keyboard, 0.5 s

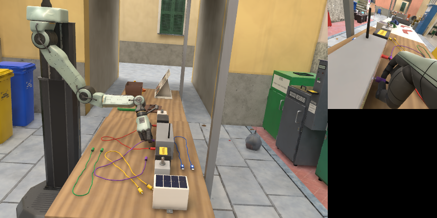R -31 661 1460, 34 94 -4, -7 -2 -100, 1, tips 22 41 128, 25 68 130, 8 55 75, -14 52 67. Base. Camera 697, 2 29 96, 100 -7 0

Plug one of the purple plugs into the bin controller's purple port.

> d1 x1 thumb 2 8 -5 index 2 -7 -5
